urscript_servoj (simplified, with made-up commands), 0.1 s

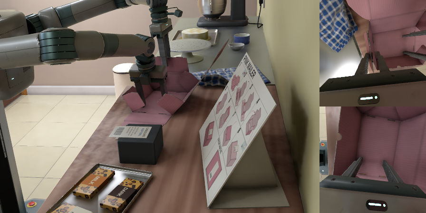R joints 101 19 -108 87 -72 60 -21, 654 15 18, 3 30 -95, 99 -11 0, 79. L joints 106 34 -96 90 -81 90 -132, 671 195 128, 9 0 -100, -13 -99 -2, 31. Torso joints 650. Base. Camera 1027 -1434 619, -22 90 -38, 98 21 -6
right: servoj([1.7702, 0.3266, -1.8869, 1.5256, -1.2580, 1.0472, -0.3602])
right: rq_move(97)
left: servoj([1.8490, 0.5940, -1.6838, 1.5719, -1.4191, 1.5669, -2.3016])
left: rq_move(194)
set_torso([0.650])
set_base([0.000, 0.000, 0.0000])

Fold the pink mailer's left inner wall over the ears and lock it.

right: servoj([1.7492, 0.3198, -1.9039, 1.5200, -1.2755, 1.0304, -0.3480])
left: servoj([1.8418, 0.6069, -1.6734, 1.5644, -1.4024, 1.5609, -2.3178])
left: rq_move(115)
set_torso([0.649])
set_base([0.000, 0.000, -0.0004])
